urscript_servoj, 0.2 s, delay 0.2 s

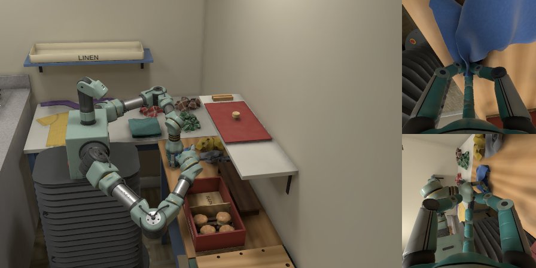R joints 59 55 -49 117 -77 56 -29, 460 -89 173, 14 94 -31, -41 -23 -88, 29, tips 0 -23 147, 20 12 147, -20 11 147. L joints 96 27 -97 115 -118 100 66, 425 80 16, 0 0 -100, 99 17 0, 4, tips 0 10 145, 8 -5 147, -9 -5 146. Torso joints 207. Base. Camera 127 -1621 1156, 22 85 -49, 97 -22 4
servoj([1.0367, 0.9613, -0.8497, 2.0374, -1.3385, 0.9720, -0.5096]) # right
rq_move(202) # right
set_thumb([0.000, -0.023, 0.147]) # right
set_index([0.020, 0.012, 0.147]) # right
set_middle([-0.020, 0.011, 0.147]) # right
servoj([1.6756, 0.4708, -1.7007, 2.0030, -2.0666, 1.7531, 1.1519]) # left
rq_move(249) # left
set_thumb([0.000, 0.010, 0.145]) # left
set_index([0.008, -0.005, 0.147]) # left
set_middle([-0.009, -0.005, 0.146]) # left
set_torso([0.207])
set_base([0.000, 0.000, 0.0000])

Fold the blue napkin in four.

rq_move(201) # right
set_thumb([0.000, -0.023, 0.146]) # right
set_middle([-0.020, 0.012, 0.147]) # right
servoj([1.6855, 0.4779, -1.6985, 2.0062, -2.0613, 1.7577, 1.1457]) # left
rq_move(211) # left
set_thumb([0.000, -0.013, 0.131]) # left
set_index([-0.022, 0.013, 0.120]) # left
set_middle([0.021, 0.012, 0.121]) # left
set_base([0.000, 0.000, 0.0002])
